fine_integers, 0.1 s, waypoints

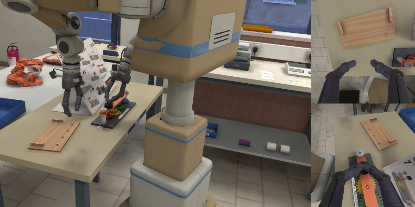R 329 17 94, -3 66 -75, 100 4 0, 0, tips 0 -7 145, 0 4 146. L 306 241 130, 0 1 -100, 31 -95 0, 35, tips 0 26 146, 0 -25 147. Base. Camera -459 911 594, 49 -78 -39, -83 -55 7
32850,1691,9420,-17596,-18339,-6642,0,0,-652,14496,0,381,14606,30576,24074,13032,-30978,-4915,-24,3469,0,2622,14586,0,-2507,14686,0,0,0

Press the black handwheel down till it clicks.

32781,1661,9460,-17591,-18336,-6631,4543,0,-3063,14627,0,3110,14696,30549,24017,13054,-30975,-4916,-25,3562,0,2634,14582,0,-2497,14692,2,9,6
